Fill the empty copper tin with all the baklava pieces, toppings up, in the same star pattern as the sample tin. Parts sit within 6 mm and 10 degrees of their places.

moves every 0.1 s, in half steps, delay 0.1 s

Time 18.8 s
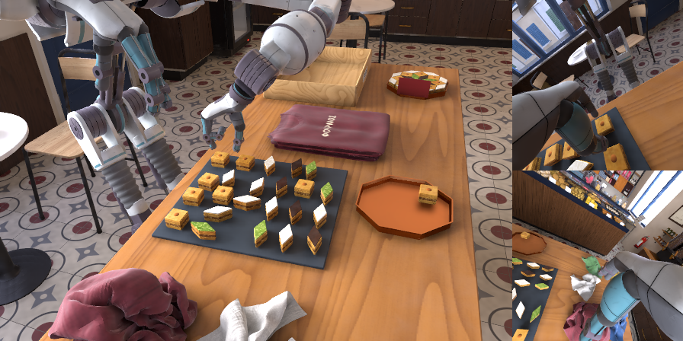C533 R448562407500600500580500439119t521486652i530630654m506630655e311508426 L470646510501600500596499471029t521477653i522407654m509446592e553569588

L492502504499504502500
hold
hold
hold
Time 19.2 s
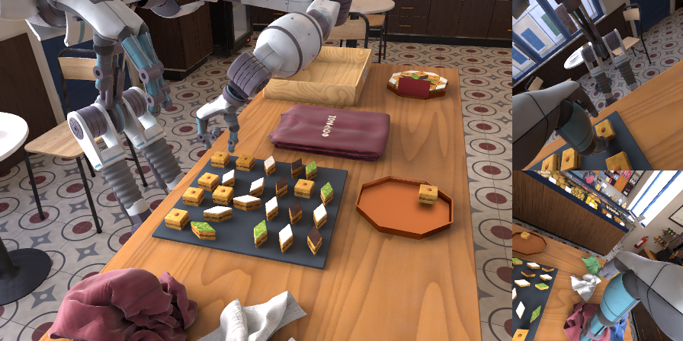C533 R448562407500600500580500439119t521486652i530630654m506630655e311507426 L468646512500600500595500467029t521477653i522407654m509446592e553570587

hold
L498514499
L498528499502500501500
L500538500
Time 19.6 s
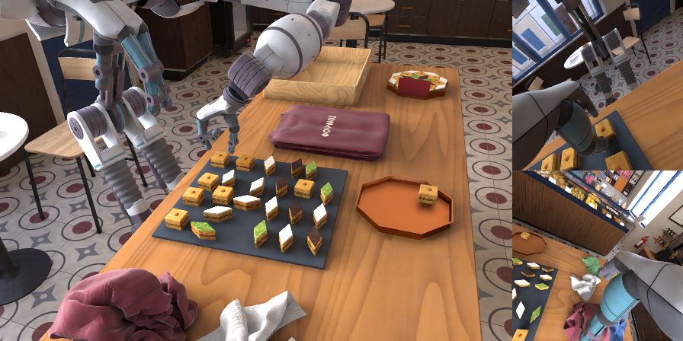C533 R448562407500600500580500439119t521486652i530630654m506630655e311507426 L467648511500600500595500467029t521477653i522407654m509446592e552570587

L500534500t500498500i500501500
L500526500t500494500i500504500
L500514500
L500506500t500495500i500504500
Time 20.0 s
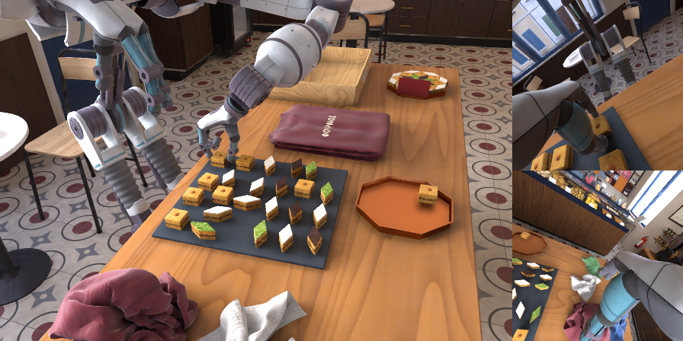C533 R448562407500600500580500439119t521486652i530630654m506630655e311508426 L468654511499600501595501467025t521473653i522409654m509446592e552575586

Lt500496500i500504500
Lt500496500i501504500
L500498500t500499500i500501500
L500486500t500496499i500504499m500500498e504484495
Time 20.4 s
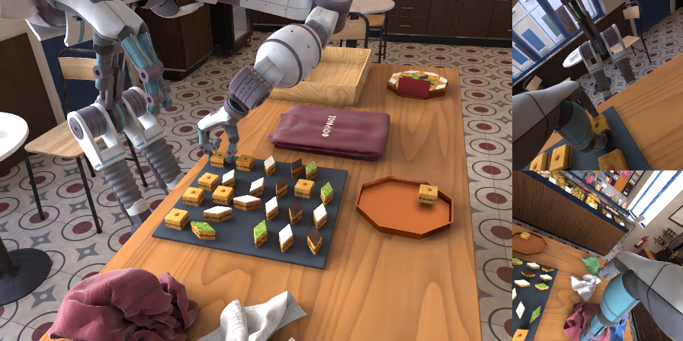C533 R448562407500600500580500439119t521486652i530630654m506630655e311507426 L467655511500600500595501467021t521470654i522412655m509446592e551575587

L500470500t500495499i500505499m500501496
L500452500t501493499i501507499
L504446498500498500500i501506499m500500496
L520458488501490498500m500500496
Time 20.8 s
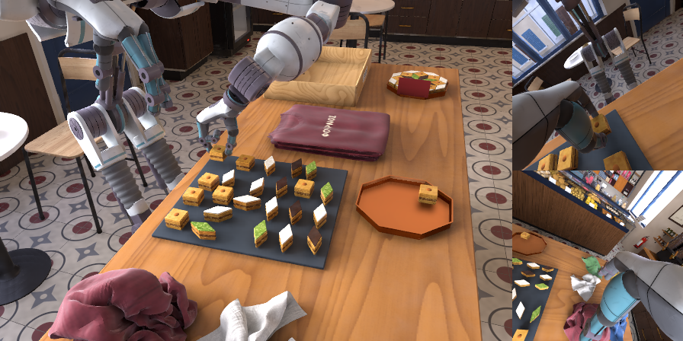C533 R448562407500600500580500439119t521486652i530630654m506630655e311508426 L467648511500600500595500467019t521469653i522412655m509447589e552572586

L540476476500482500500t500494499m500500496e505482517
L561490462500472500500m500500496e506486525
L577492452500464500500e505488529
L584492447500462500500m500499497e503492528
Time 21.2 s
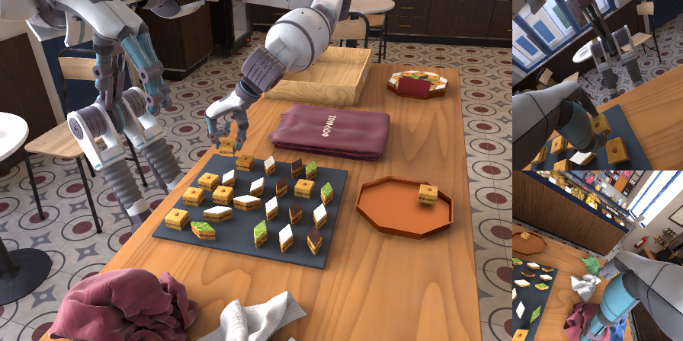C533 R448562407500600500580500439119t521486652i530630654m506630655e311508426 L476643506500600500598500482019t521469653i522412655m509446584e554568590

L588494445500462500500e502494522
L589498443500462500500e502496517
L590498442500460500500e503496512
L590498442498460499500e502496507
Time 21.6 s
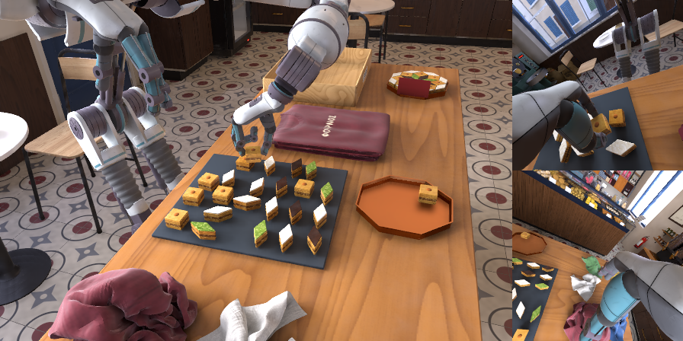C533 R448562407500600500580500439119t521486652i530630654m506630655e311508426 L495642494499600501600501509020t521469653i522412655m509446582e554567594

L589502443498460499500e500498503
L590500442498462499500e500496497
L589500440498462499500e499496494
L587502442498462499500e500498490
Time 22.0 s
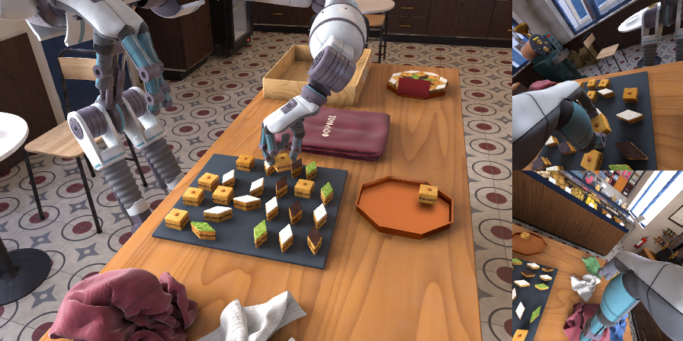C533 R448562407500600500580500439119t521486652i530630654m506630655e311507426 L513641482499600501593501536020t521469653i522412655m509446581e554566595

L589502440498460499500e500498487
L590500442500460497500e498498483
L587502442500462497500e496498479
L587502442498462499500e497496475
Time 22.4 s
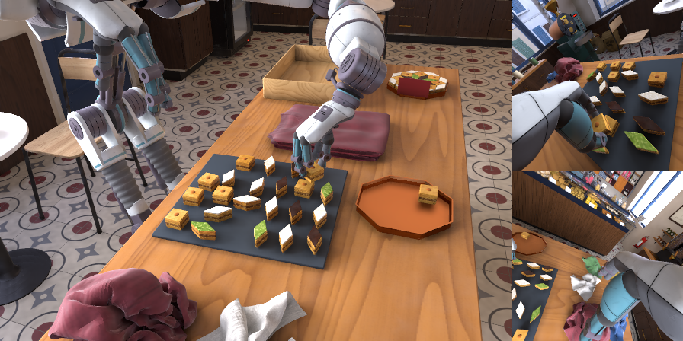C533 R448562407500600500580500439119t521486652i530630654m506630655e311508426 L532642471499600501580500561020t521469653i522412655m509446581e554566592

L587506442498462499500e497498472
L590506442498460496500e495500468
L586508441498460496500e493500464
L581510444498460499500e493500464
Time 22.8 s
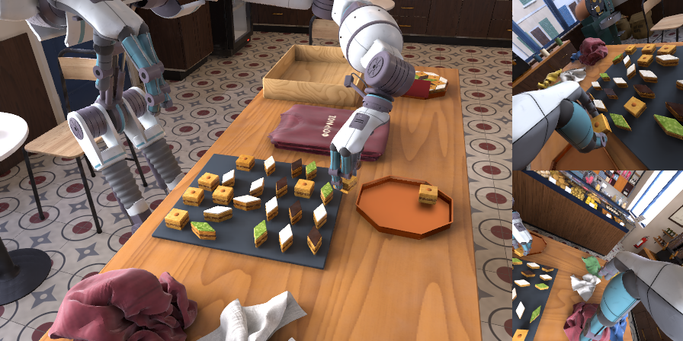C533 R448562407500600500580500439119t521486652i530630654m506630655e311508426 L550642459499600501560500580020t521469653i522412655m509446581e553566585

L573514451498462499500e493500464
L560510461500470497500e494498472
L541508471498478496500e496496479
L521508483500486497500e498500490
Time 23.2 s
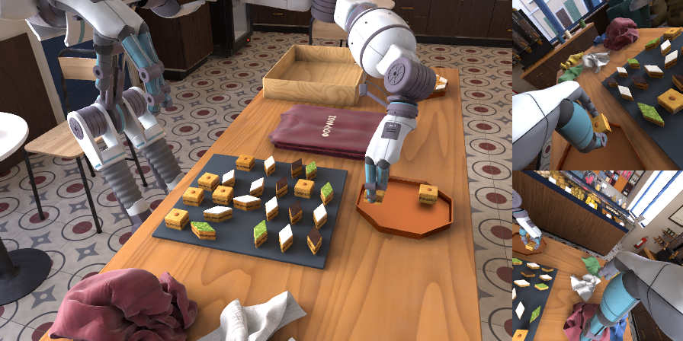C533 R448562407500600500580500439119t521486652i530630654m506630655e311507426 L565644450498600501540500592020t521469653i522412655m509446581e552566578

L509502492498492499500e500498497
hold
Lt501494499m500499499
L498500499
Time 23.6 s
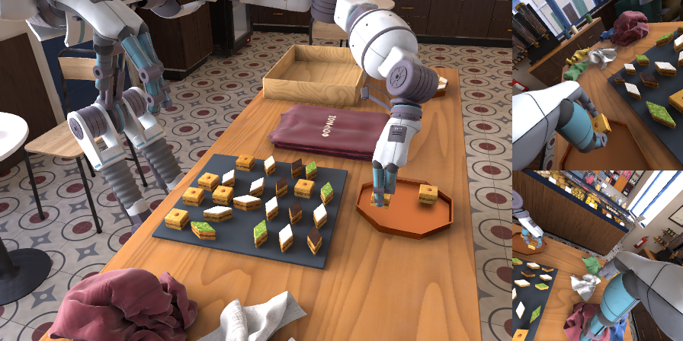C533 R448562407500600500580500439119t521486652i530630654m506630655e311508426 L567645448499600500535500594020t521469653i522412655m509446581e551566576

hold
hold
hold
L500514503500498497500
L500530503
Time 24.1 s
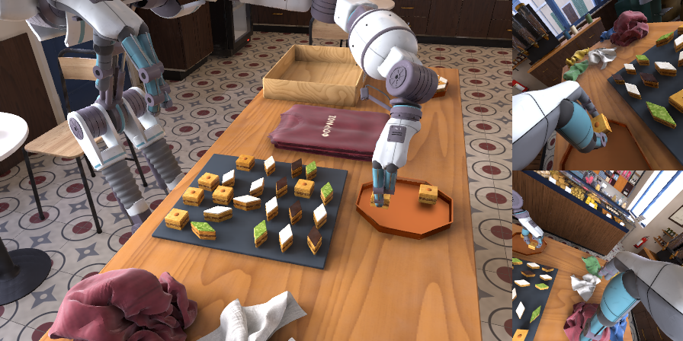C533 R448562407500600500580500439119t521486652i530630654m506630655e311508426 L567645448499600500535500594020t522469653i522412654m509445581e551566576

L500542503
L500538500t501496499i500504499
L500528500t500499500i500501500
L500518500t500501500i500499500
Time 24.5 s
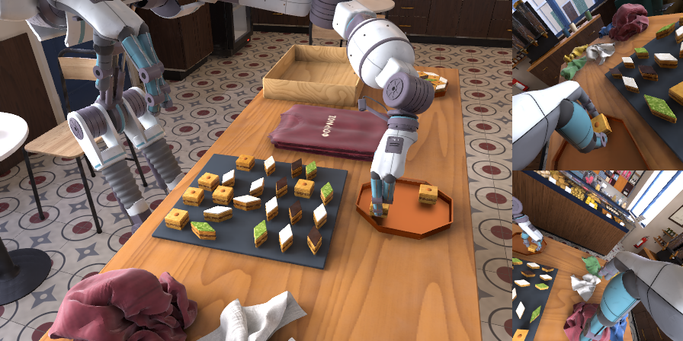C533 R448562407500600500580500439119t521486652i530630654m506630655e311508426 L567653449500600500534500594021t522469653i522412654m509445581e551570576

L500508500
L500502500t500501500i500499500
Lt500501500i500499500
Lt500503500i500497500
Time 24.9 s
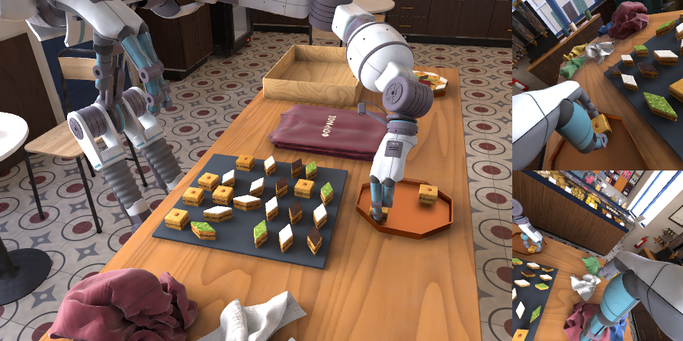C533 R448562407500600500580500439119t521486652i530630654m506630655e311508426 L567654449500600500534500594023t522471654i522411655m509445581e550571576

hold
L500500500t500504500m500501504
L500498500i499500500m500501507
L500494500i500501500m500500507
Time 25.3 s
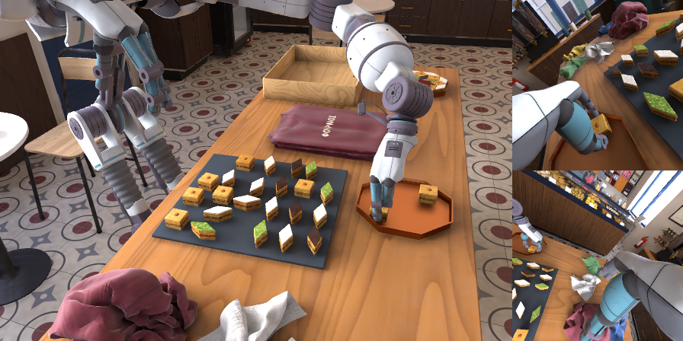C533 R448562407500600500580500439119t521486652i530630654m506630655e311508426 L567654449500600500534500594027t521474654i522408655m509445581e550571576

L500484500i500501500m500500507
L500468500m500500505e505474504
L492458504m500500504
L476462514
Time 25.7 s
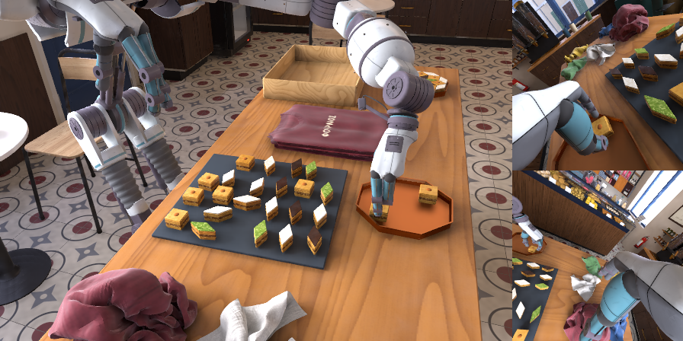C533 R448562407500600500580500439119t521486652i530630654m506630655e311508426 L567650449501600500534500594028t521475654i522409655m509446591e551569576

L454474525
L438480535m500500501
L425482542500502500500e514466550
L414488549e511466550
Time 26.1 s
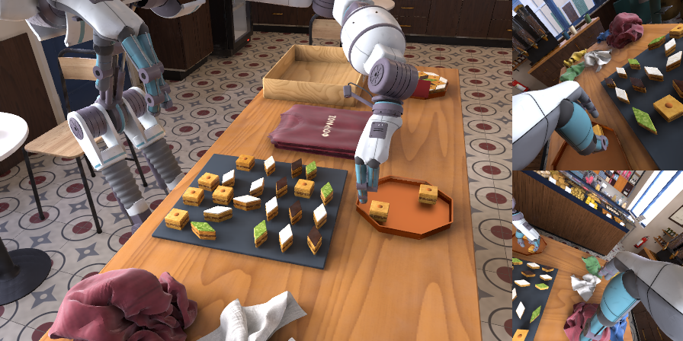C533 R448562407500600500580500439119t521486652i530630654m506630655e311508426 L557645454501600500534500594028t521475654i522409655m509446592e553563583

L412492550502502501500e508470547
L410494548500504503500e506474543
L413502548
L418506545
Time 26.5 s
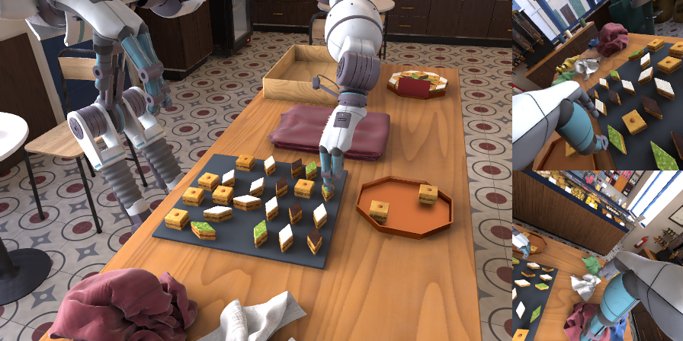C533 R448562407500600500580500439119t521486652i530630654m506630655e311507426 L538643464501600500536500593028t521475654i522409655m509446593e555557593

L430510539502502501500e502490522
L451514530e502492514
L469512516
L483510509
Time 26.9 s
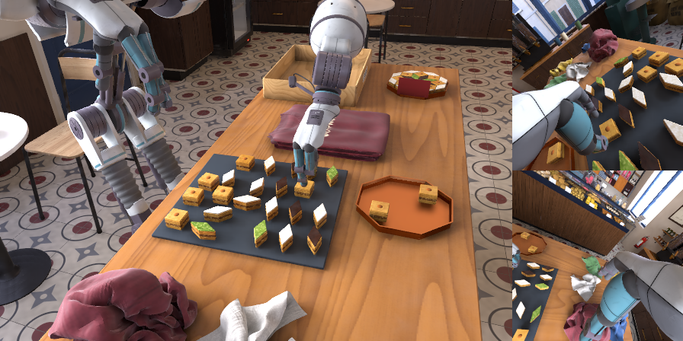C533 R448562407500600500580500439119t521486652i530630654m506630655e311508426 L526645471500600500536499593028t521475654i522409655m509446593e556554598

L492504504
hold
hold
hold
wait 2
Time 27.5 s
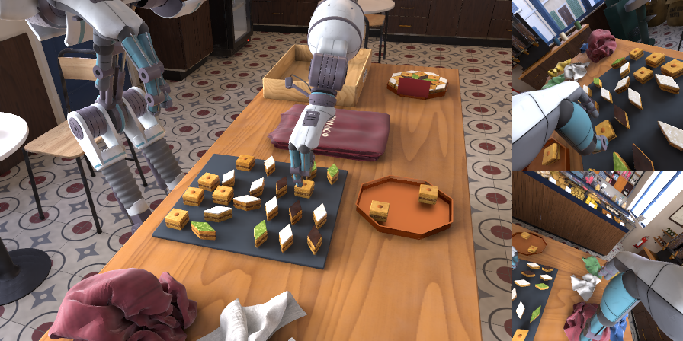C533 R448562407500600500580500439119t521486652i530630654m506630655e311508426 L524646472500600501537499593028t521475654i522409655m509446593e556554599

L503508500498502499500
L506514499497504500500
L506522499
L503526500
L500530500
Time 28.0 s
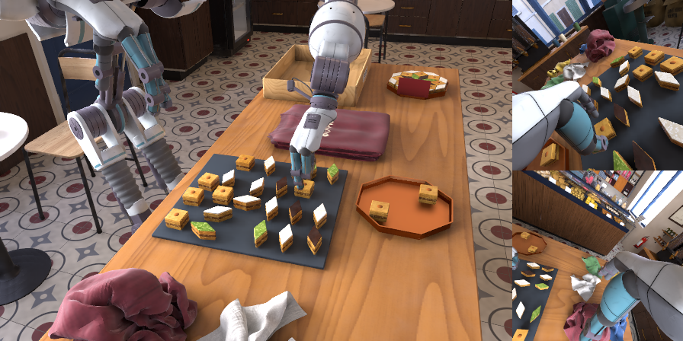C533 R448562407500600500580500439119t521486652i530630654m506630655e311508426 L525649472500600500538500592028t521475654i522409655m509446593e555556599

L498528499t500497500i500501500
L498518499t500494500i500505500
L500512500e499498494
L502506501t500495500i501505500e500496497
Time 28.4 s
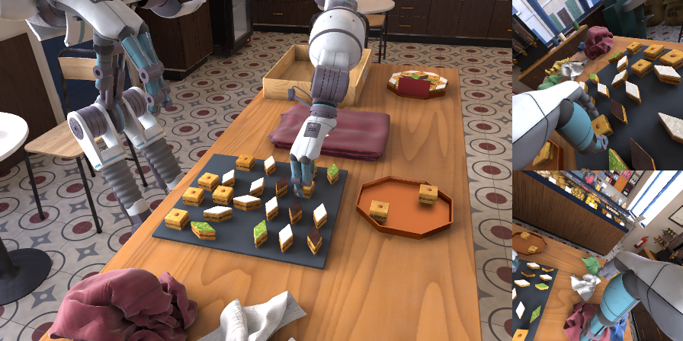C533 R448562407500600500580500439119t521486652i530630654m506630655e311508426 L525654472500600500538500592025t522473654i522410655m509446593e555560598

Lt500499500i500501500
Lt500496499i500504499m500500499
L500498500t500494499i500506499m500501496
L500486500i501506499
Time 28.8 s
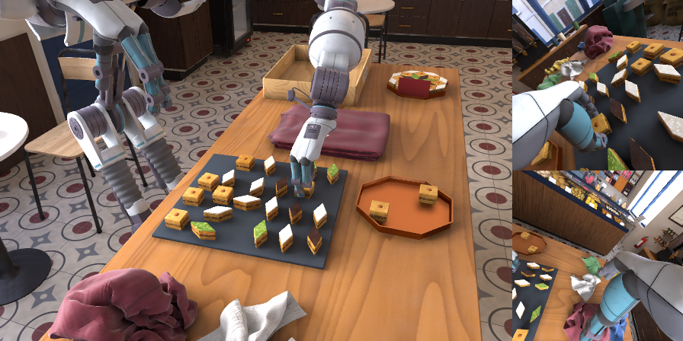C533 R448562407500600500580500439119t521486652i530630654m506630655e311507426 L525655472500600500538500592021t521471654i522412655m509446593e555559598

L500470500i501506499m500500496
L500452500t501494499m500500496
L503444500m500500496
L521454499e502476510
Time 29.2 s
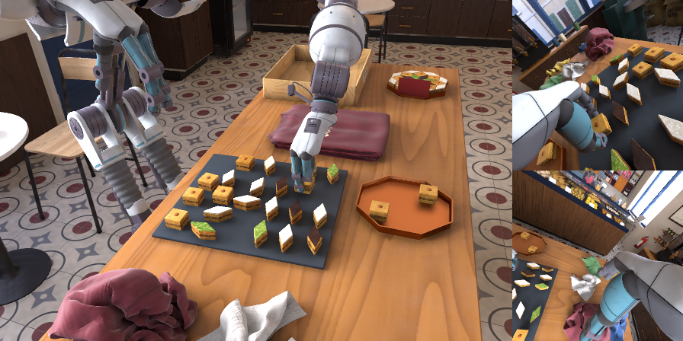C533 R448562407500600500580500439119t521486652i530630654m506630655e311507426 L525650472500600500538500592020t521470654i522413655m509446588e555557599

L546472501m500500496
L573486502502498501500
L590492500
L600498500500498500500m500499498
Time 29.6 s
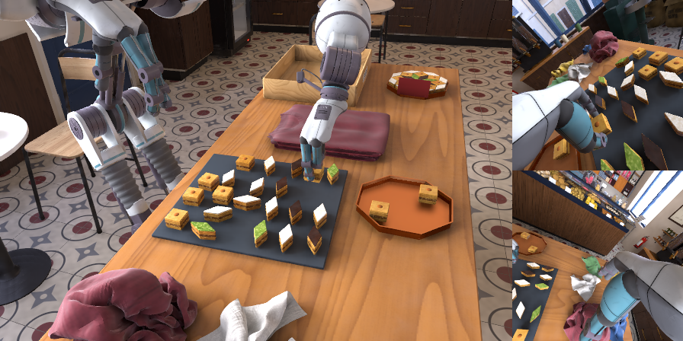C533 R448562407501600500580500439119t521486652i530630654m506630655e311508426 L533642472500600500538501593020t522470654i522413655m509446583e556555601

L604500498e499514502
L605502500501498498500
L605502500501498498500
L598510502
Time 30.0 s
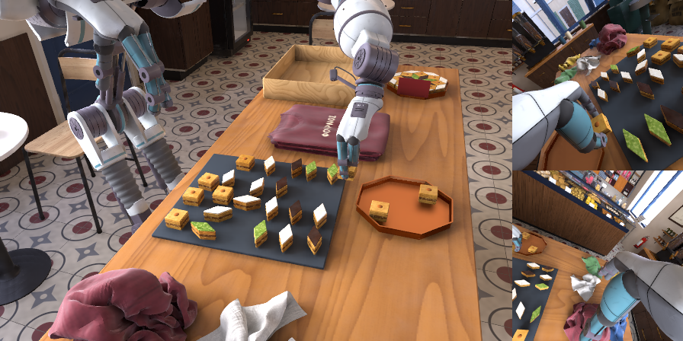C533 R448562407500600500580500439119t521486652i530630654m506630655e311508426 L554642472500600499537501593020t522470654i522413655m509445581e555558602

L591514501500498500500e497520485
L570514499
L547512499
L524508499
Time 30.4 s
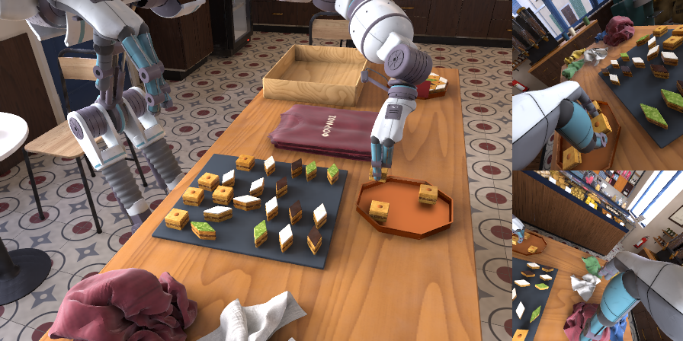C533 R448562407500600500580500439119t521486652i530630654m506630655e311507426 L572644472499600499536501593020t522470654i522413655m509445581e555563599

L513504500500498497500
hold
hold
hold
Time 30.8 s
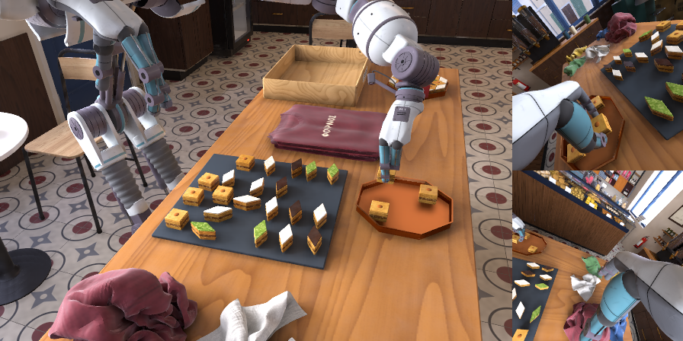C533 R448562407500600500580500439119t521486652i530630654m506630655e311507426 L576645472500600499535501594020t522470654i522413655m509445581e555564598

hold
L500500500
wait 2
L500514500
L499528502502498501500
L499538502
